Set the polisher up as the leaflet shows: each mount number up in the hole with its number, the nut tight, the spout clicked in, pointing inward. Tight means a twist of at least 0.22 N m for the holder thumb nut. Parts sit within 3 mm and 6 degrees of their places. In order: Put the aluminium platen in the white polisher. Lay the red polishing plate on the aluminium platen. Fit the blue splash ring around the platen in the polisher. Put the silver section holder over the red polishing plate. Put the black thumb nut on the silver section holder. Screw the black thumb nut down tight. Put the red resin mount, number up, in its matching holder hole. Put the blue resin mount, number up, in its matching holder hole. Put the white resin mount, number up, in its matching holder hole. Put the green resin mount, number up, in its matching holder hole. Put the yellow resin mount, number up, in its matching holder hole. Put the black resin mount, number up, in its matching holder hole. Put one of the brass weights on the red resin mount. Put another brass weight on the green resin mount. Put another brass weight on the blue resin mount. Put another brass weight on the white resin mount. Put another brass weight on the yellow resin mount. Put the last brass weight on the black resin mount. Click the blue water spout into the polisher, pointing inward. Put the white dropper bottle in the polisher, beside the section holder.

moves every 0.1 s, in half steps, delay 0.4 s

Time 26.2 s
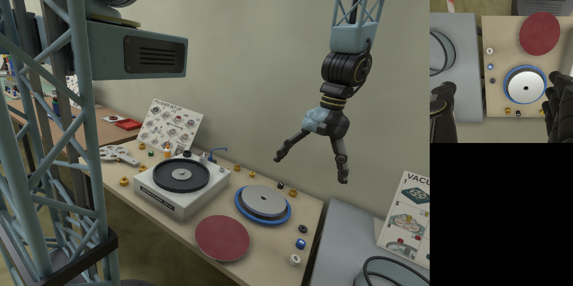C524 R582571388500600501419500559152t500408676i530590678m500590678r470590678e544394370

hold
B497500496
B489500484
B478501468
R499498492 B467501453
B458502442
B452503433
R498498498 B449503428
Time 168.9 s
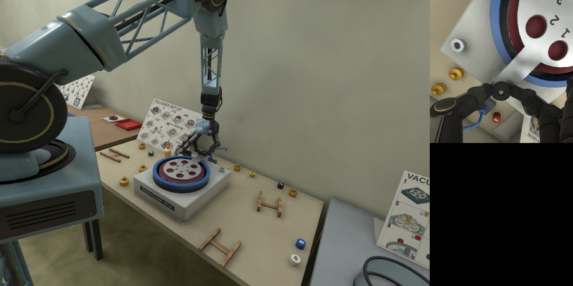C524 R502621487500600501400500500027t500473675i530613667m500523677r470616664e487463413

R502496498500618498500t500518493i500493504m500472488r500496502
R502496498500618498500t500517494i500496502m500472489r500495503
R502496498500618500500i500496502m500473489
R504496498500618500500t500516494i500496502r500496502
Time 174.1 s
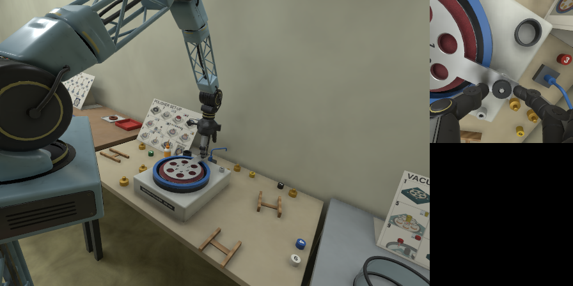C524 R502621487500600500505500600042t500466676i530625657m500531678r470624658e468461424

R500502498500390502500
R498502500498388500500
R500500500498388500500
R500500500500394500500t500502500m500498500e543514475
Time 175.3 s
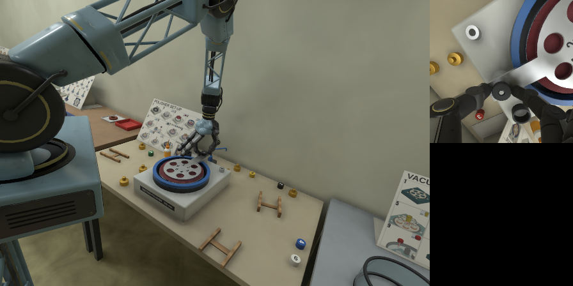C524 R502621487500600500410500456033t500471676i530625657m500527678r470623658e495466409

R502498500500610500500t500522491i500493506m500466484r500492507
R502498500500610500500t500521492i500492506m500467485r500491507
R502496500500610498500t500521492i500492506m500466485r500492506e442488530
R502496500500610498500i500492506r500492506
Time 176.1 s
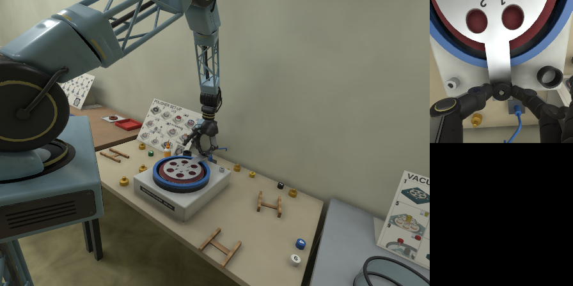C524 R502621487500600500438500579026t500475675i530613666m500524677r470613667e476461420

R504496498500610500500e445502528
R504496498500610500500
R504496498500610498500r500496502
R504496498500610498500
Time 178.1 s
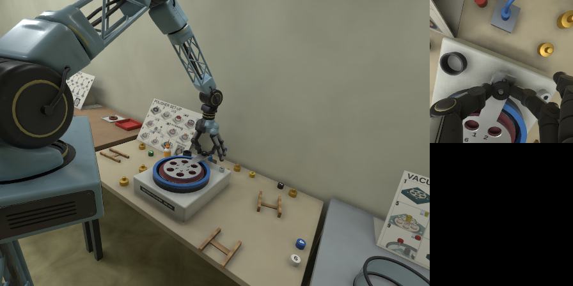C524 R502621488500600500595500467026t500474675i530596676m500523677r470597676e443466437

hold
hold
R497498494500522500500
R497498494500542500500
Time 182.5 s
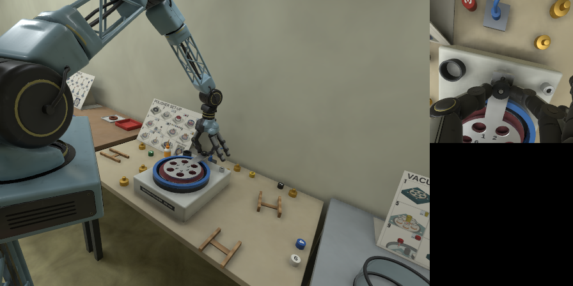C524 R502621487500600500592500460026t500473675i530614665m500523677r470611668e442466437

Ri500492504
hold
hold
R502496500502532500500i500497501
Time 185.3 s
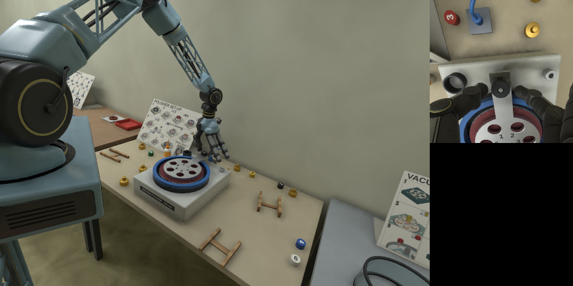C524 R502620487500600500579500439045t500465676i530622660m500533678r470620661e439467438

R502498498500490500500t500511500m500489500
R500498500500518500500t500508500m500493500r500504496
R500500500500534500500t500506498i500498502m500492497r500503497
R502500500500538500500t500513495i500493506m500480492r500500499
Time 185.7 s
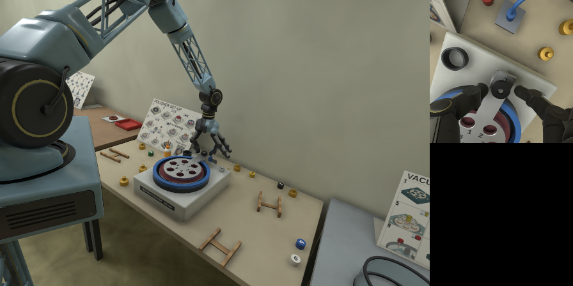C524 R502621487500600500599500488044t500465676i530624657m500533678r470621660e446465435

R502500498500530500500t500521491m500468485r500497503
R500500500500518500500t500522491i500492506m500468485r500495504
Rt500524491i500492506m500467486r500494504
Rt500523491i500492506r500494504
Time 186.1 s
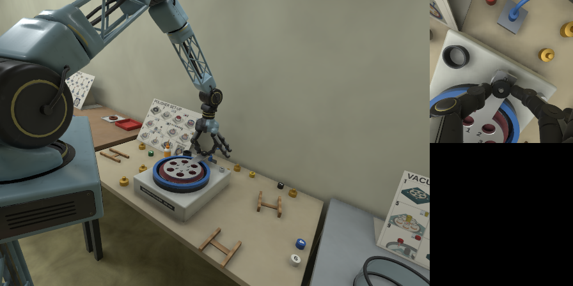C524 R502621487500600500598500480029t500472676i530624658m500525678r470619662e445465436

Ri500492505r500494504
Ri500492505m500467485r500492505
R502498500500510500500i500492505
R502498500500518500500i500492505
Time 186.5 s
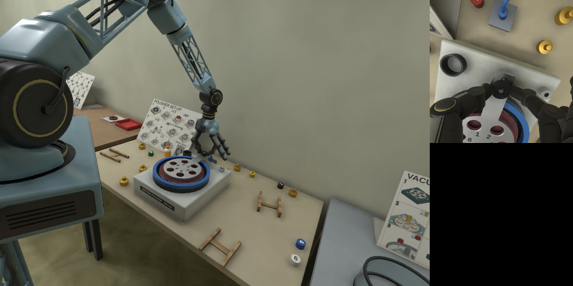C524 R502621487500600500595500470026t500473675i530614665m500523677r470612667e444466436

R500498500500516500500i500492505r500496502
hold
Ri500497501r500497502
Rr500497501
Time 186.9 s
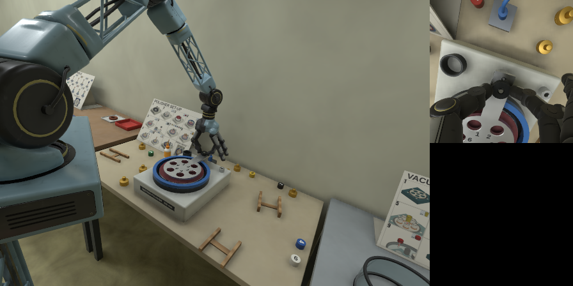C524 R502621487500600500594500467026t500473675i530605671m500523677r470604672e443466437

hold
Ri500497501r500499500
R500498498500508500500r500497501
R500498498500518500500r500496502
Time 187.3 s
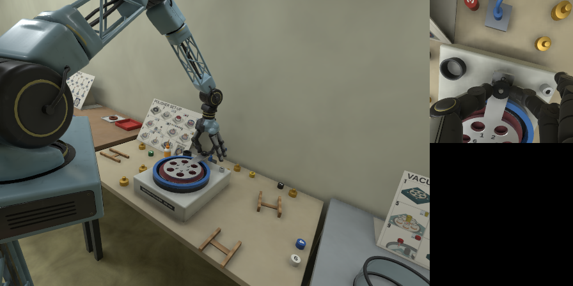C524 R502621487500600500593500463026t500474675i530598675m500523677r470601674e443466437

R500498498500520500500
hold
hold
hold
Rt500512496m500483494
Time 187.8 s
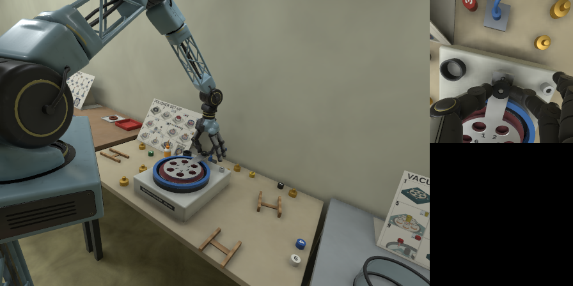C524 R502621487500600500591500459026t500473675i530595676m500523677r470597675e442466437

R502498500t500499500m500499500
R502496500m500501500
R500496500
R500496500t500500499
R500496500m500501500
Rt500496500i500502499m500505500r500502499
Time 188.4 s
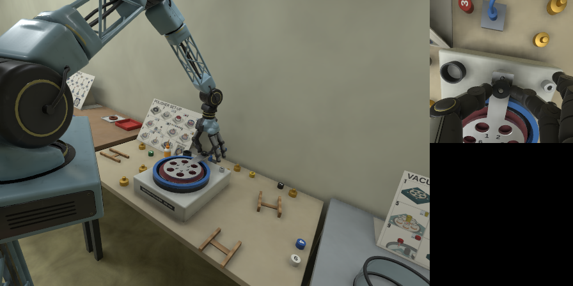C524 R502621487500600500589500455028t500473676i530595676m500524678r470595677e442466437

Rt500493500i500515492m500508500r500516491
Ri500520489m500506500r500519489
Rt500497500i500520488r500519488
Ri500516489r500515489
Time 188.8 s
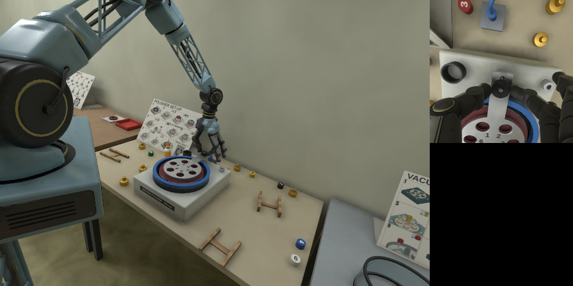C524 R502620487500600500589500454031t500471675i530595676m500525678r470595677e441466437

Ri500510491r500512491
Ri500507494
Ri500505496r500504496
R500502498r500501499
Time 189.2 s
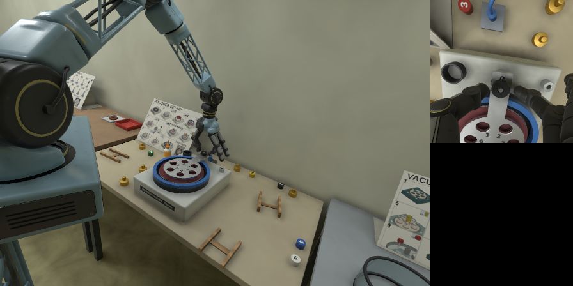C524 R502620487500600500589500454044t500465675i530615665m500532678r470614665e441466437

Ri500502498r500501499
hold
hold
R500486500
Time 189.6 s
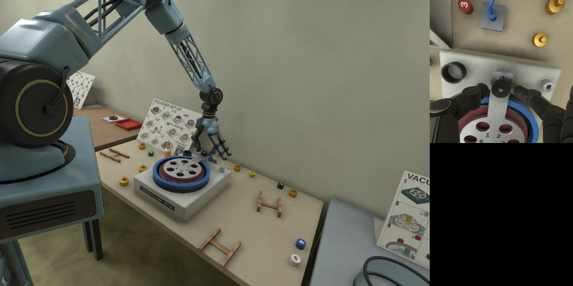C524 R502620487500600500589500454044t500465675i530622659m500532678r470624658e441466437

R498476500
R499476492502494500500
R498486482500488500500
R498494468500478502500
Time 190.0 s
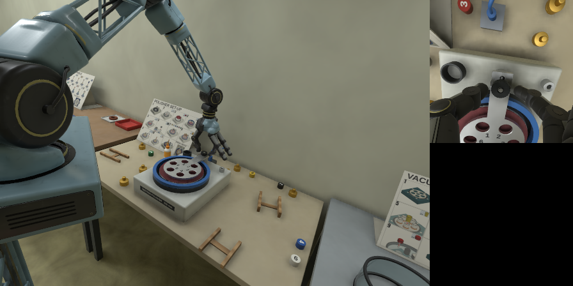C524 R502620487500600500589500454044t500465675i530624657m500532678r470625657e441466437

R496496459500470502500
R495498451502464504500
R498500449500462504500
R496502449500462504500
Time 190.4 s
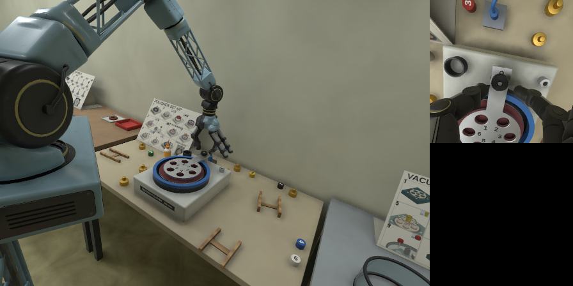C524 R502616485500600500591500459044t500465675i530624657m500532678r470625657e441463435

R493502451500462504500
R496502449500462504500e525478475
R496502447500462504500
R494504449500462504500
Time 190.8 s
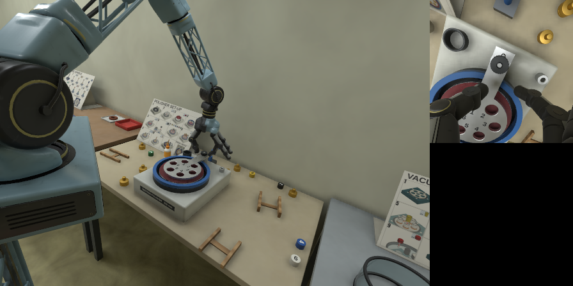C524 R501616476498600501599502483044t500465675i530624657m500532678r470625657e447457429

R496504449498464504500
R498504449498464504500
R495504451498462504500
R495504451498462504500
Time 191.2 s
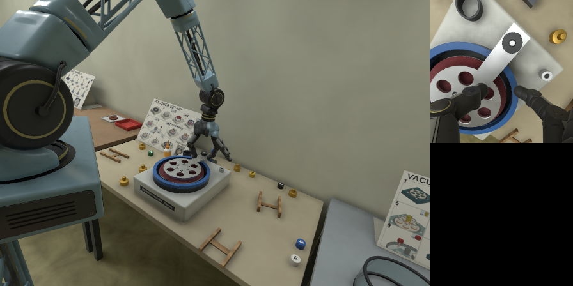C524 R500617464495600500599504513044t500465675i530624657m500532678r470625657e454451422

R496504449498462504500
R496504449498464504500
R496504449498464504500
R493504451498462502500
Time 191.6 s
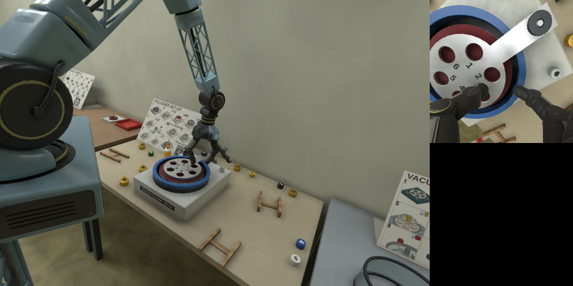C524 R499617456494600498593506536044t500465675i530624657m500532678r470625657e458449419

R495504451498462502500
R494504449498462504500
R497502451498464504500
R497502457498468502500
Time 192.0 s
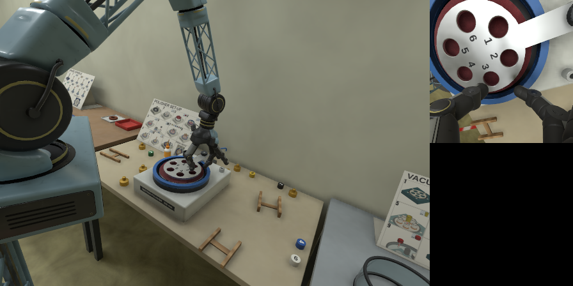C524 R498618446493600495581509558044t500465675i530624657m500532678r470625657e463447414

R496504465496474502500
R496518477498484500500
R499530492
R498528500
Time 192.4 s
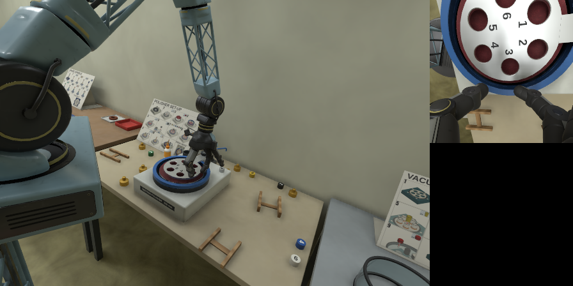C524 R497619436493599492562510578044t500465675i530624657m500532678r470625657e467445409

R496516504
R493506505
R493502505
R493500505
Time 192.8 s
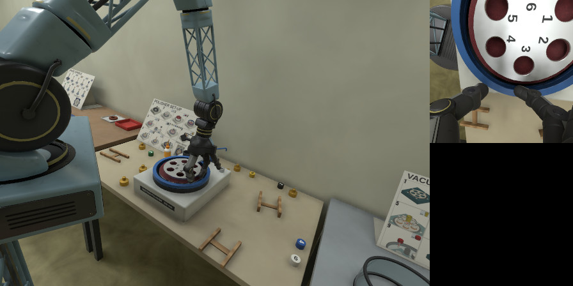C524 R497623432494599491554511583044t500465675i530624657m500532678r470625657e470447410

R494500503
hold
hold
hold
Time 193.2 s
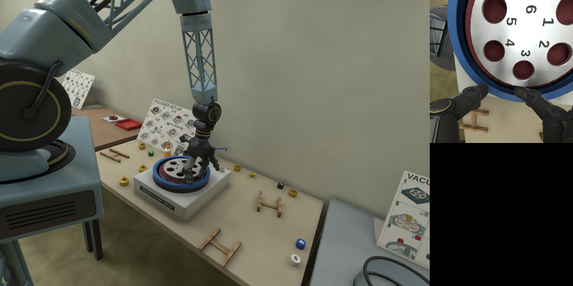C524 R495624433494599491555511583044t500465675i530624657m500532678r470625657e469448411

R498500502
hold
R496500502
Rm500501500
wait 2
R502496500
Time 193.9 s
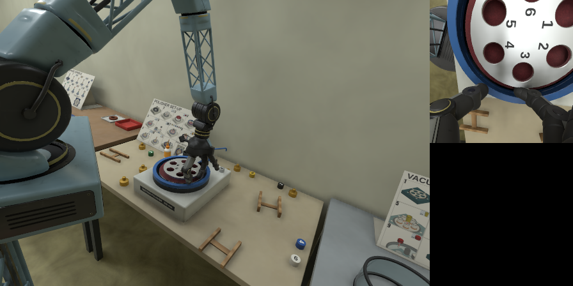C524 R495624434494599491555511583044t500465675i530624657m500532678r470625657e469448412

R504490498
R504478496500498500500
R502468496502496498500
R500456498504494496500
R500450498506494497500
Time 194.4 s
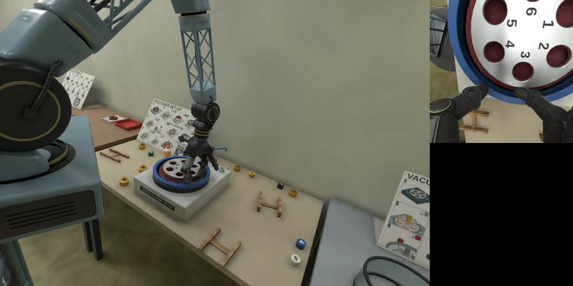C524 R495624434494599491555511583044t500465675i530624657m500533678r470625657e469447412

R500456498506496497500
R500468496504496498500
R500484498
hold
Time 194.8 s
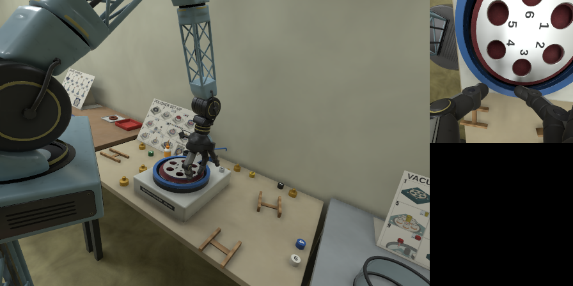C524 R495617433496600492552509585044t500465675i530624657m500533678r470625657e465440405

hold
hold
R500498500
hold
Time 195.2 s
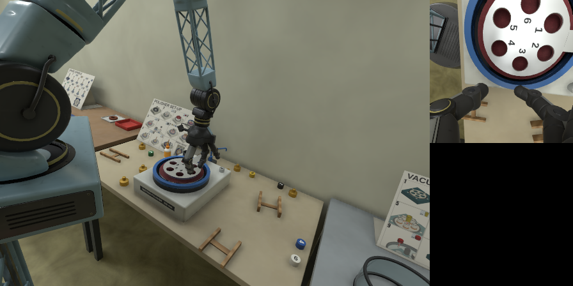C524 R495611433497600495550506586044t500465675i530624657m500533678r470625657e464437402

hold
R500498500
hold
hold
hold
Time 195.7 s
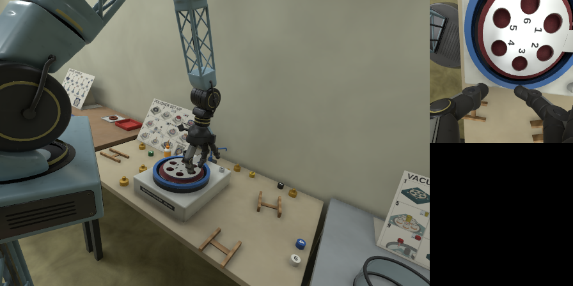C524 R495611433497600495550506586044t500465675i530624657m500533678r470625657e464437402

Rt500500501
Rt500492504i500496504m500508503r500495504
Rt500473506i500485511m500521504r500485511
Rt500455503i500477516m500543503r500474517
Rt500451497i500476515m500545498r500472516
Rt500466496i500479511r500479511
Rm500519496
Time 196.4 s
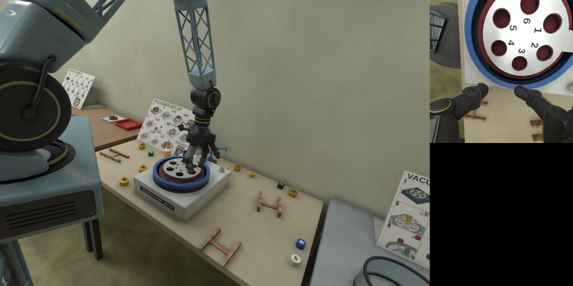C524 R495611433497600495550506586047t500464676i530624658m500534679r470624658e464437402

Rt500490497m500510498
Rt500493497
R502500504t500498498i500497500m500499499r500497500
R504496521502496500500t500503499i500494500m500493500r500494500
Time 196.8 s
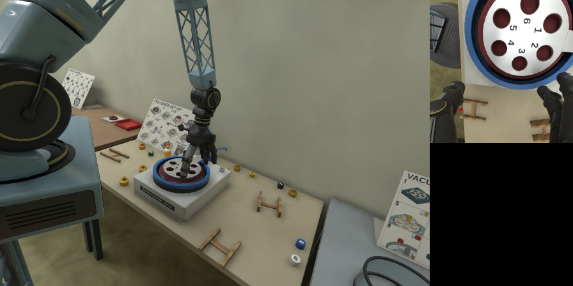C524 R495611433497600495550506586146t500414678i530595676m500583680r470593677e464437402

R506492541502490500500t500508500i500491500m500491500r500491500
R509488565504482500500t500510500i500490500m500490500r500490500
R513486584506478501500t500511500i500490500m500490500r500489500
R516486594506476503500t500509500i500490500m500489500r500489500
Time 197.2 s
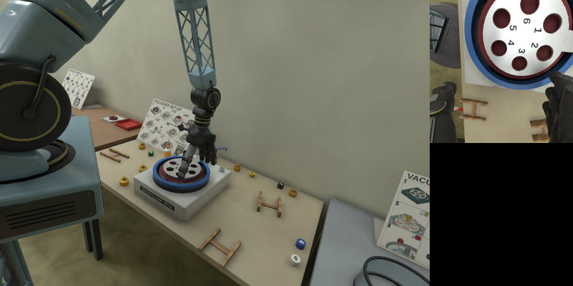C524 R495611434497600495550506586152t500409676i530589678m500588678r470589678e464437402

R514486596506476503500t500507500i500490500m500489500r500489500e508518519
R514484596508476503500t500506500i500489500m500489500r500489500e510520519
R512484596508476503500t500506499i500489500m500489500r500489500
R516488592508476503500t500507499i500488500m500489500r500489500
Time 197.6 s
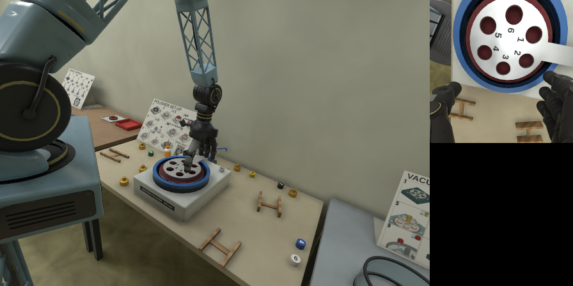C524 R497608448497600498539503592132t500420676i530577678m500575679r470576678e465439404

R516492592508478503500t500508499i500488500m500489500r500489500
R515496586506480503500t500509500i500488500m500489500r500488500
R512498578506482505500t500510500i500488500m500489500r500488500
R512504572506484505500t500510500i500488500m500488500r500488500
